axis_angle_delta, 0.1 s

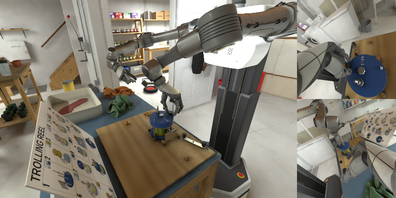R 538 -293 211, -71 41 -57, 50 87 0, 21, tips 15 24 122, 17 77 124, 7 47 80, -11 43 71. L 491 49 131, 0 0 -100, 62 -79 0, 24, tips 15 -31 134, 26 -71 135, 7 -72 135, -11 -46 60. Base. Camera 852 558 498, -39 -82 -43, -89 45 -4

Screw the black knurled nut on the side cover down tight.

right position: 0.0 0.1 0.0; rotation: -0.98 -0.10 0.14 0.1; thumb: 0.0 0.0 0.0; index: 0.0 0.0 0.0; middle: 0.0 0.0 0.0; ring: 0.0 0.1 0.0
left position: 0.0 0.1 0.1; rotation: -0.01 0.00 1.00 25.6; gripper: 2.7; thumb: -0.1 0.2 0.0; index: 0.0 0.0 0.0; middle: 0.0 0.0 0.0; ring: 0.0 0.1 0.4
base: 0.0 0.0 0.0
